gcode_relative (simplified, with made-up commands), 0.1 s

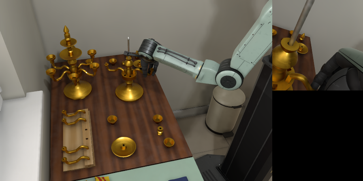R 318 -455 163, 5 -4 -100, -67 -74 0, 6, tips 20 43 148, 27 68 150, 6 68 150, -16 63 146. Base. Camera 818 476 1009, -32 -66 -68, -90 43 0

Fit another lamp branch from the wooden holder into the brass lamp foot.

G91 G1 X0.1 Y-0.2 Z2.3 A0.0 B0.0 C0.0 S0.0
